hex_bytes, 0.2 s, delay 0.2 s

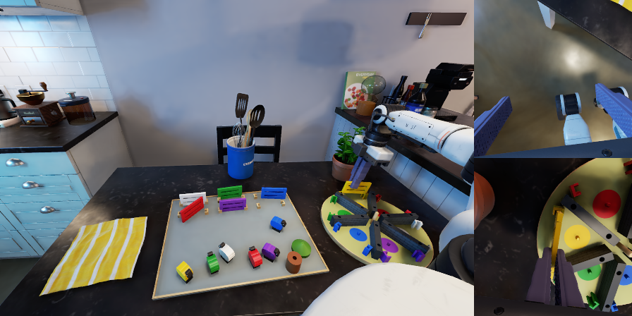R 424 441 553, -8 100 0, 3 0 -100, 6. L -362 326 22, 0 100 0, 74 0 67, 128. Base. Head -42 31. Camera 526, 0 51 86, 100 0 0

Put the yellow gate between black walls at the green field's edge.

7E77FC8957FC8987FFFFF800800800800800800000800800800800800
